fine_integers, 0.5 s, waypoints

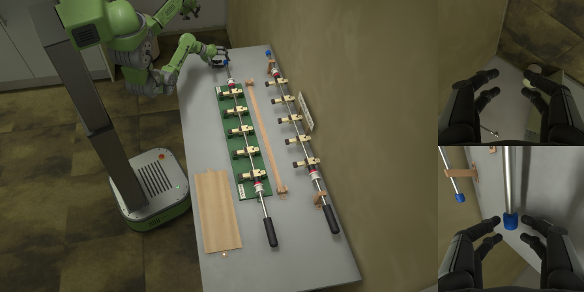R 595 92 48, 74 -11 -66, -63 22 -74, 34, tips 18 -25 147, 18 25 146, -18 25 146, -18 -24 146. L 600 490 100, 35 51 -79, -91 0 -40, 41, tips 18 28 147, 18 -28 147, -18 -28 146, -18 28 147. Base. Camera -82 -1095 1231, 27 50 -82, 87 -49 -1
59460,9154,4817,-14728,19365,-7809,3368,1787,-2493,14655,1842,2476,14611,-1842,2457,14641,-1842,-2402,14625,60037,48968,10032,-18572,16463,1099,4092,1831,2848,14681,1842,-2844,14657,-1842,-2765,14648,-1842,2785,14669,0,0,0

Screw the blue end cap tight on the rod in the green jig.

60334,9026,8881,-14664,19443,-7851,3358,1789,-2554,14638,1842,2531,14629,-1842,2463,14636,-1842,-2438,14633,60031,48965,10043,-18559,16458,1115,4104,1814,2866,14702,1842,-2830,14662,-1842,-2775,14655,-1842,2761,14656,-2,-13,-7
